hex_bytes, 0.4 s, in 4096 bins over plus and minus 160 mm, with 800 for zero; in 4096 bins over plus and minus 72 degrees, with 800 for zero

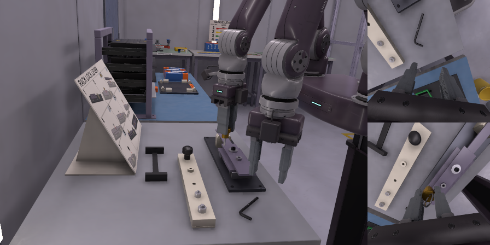R 127 272 799, 0 100 0, 63 0 78, 25. L 182 280 564, -1 100 1, 87 1 -49, 48. Base. Camera 419, 1 31 95, 100 -5 0

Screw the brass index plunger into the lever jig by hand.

67F9C18B3800800800FFF74C8507E88068067EE7D7800800800
